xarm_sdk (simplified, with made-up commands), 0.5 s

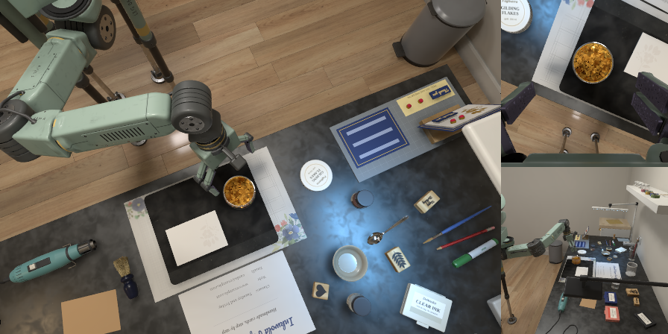R 754 96 149, 30 6 -95, 19 -98 0, 120. Base. Camera 926 38 886, -20 13 -97, 57 82 -1
arm.set_servo_cartesian([754.0, 96.3, 148.9, 179.9, -17.9, 11.2])
arm.set_gripper_position(850)
base.move(0.0, 0.0, 0.0)

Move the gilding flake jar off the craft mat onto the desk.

arm.set_servo_cartesian([766.1, 88.3, 143.0, 179.9, -20.7, 9.4])
